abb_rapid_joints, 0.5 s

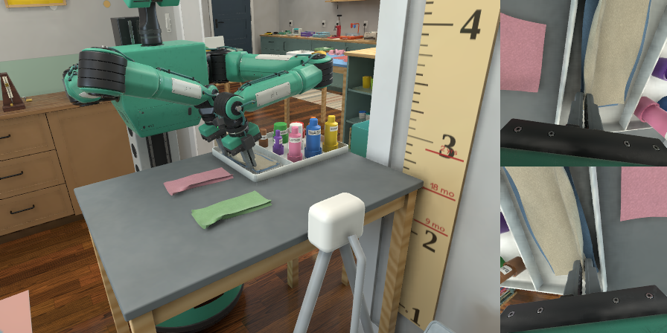R joints 104 5 -108 125 83 -54 122, 321 116 31, -1 30 -95, 0 -95 -30, 6. L joints 90 28 -97 116 86 -101 -92, 471 119 30, 0 30 -95, -1 95 30, 4. Torso joints 515. Base. Camera 1348 -435 489, -77 48 -41, 55 83 -5
T_ROB_R: MoveAbsJ [103.7,4.5,-107.6,124.6,82.7,-53.6,121.9], vmax, fine, tool0;
T_ROB_R: g_MoveTo 6.1;
T_ROB_L: MoveAbsJ [90.2,28.3,-97.3,115.6,86.1,-101.0,-92.1], vmax, fine, tool0;
T_ROB_L: g_MoveTo 4.2;
Set_torso [515.2];
Set_base [0.0,0.0,0.0];

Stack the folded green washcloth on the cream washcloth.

T_ROB_R: MoveAbsJ [103.8,4.3,-107.0,124.2,83.0,-53.7,121.8], vmax, fine, tool0;
T_ROB_R: g_MoveTo 18.1;
T_ROB_L: MoveAbsJ [90.6,28.8,-96.9,115.9,86.5,-101.3,-92.4], vmax, fine, tool0;
T_ROB_L: g_MoveTo 18.2;
Set_base [0.0,0.2,0.0];
